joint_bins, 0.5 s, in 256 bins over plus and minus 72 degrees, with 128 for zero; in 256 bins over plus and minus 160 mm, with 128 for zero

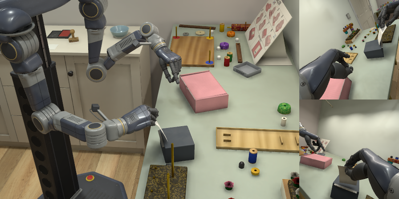R joints -6 12 20 88 79 -79 -54, 485 -51 175, 10 78 -61, 60 45 67, 0, tips 15 41 123, 23 52 125, 6 54 124, -10 43 56, -22 42 51. L joints 22 0 8 122 46 -84 -37, 427 222 173, 27 -24 -93, -88 32 -34, 11, tips 18 -48 122, 24 -100 126, 6 -48 123, -10 -41 61, -22 -40 55. Torso joints 650. Base. Camera 1073 -1029 978, -43 72 -54, 87 49 -4

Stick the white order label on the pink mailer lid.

128 128 128 130 128 127 130 0 128 128 128 128 128 128 128 128 128 128 128 128 128 128 128 128 128 128 128 128 128 128 37 128 128 128 128 128 128 128 128 128 128 128 128 128 128 128 128 128 128 128
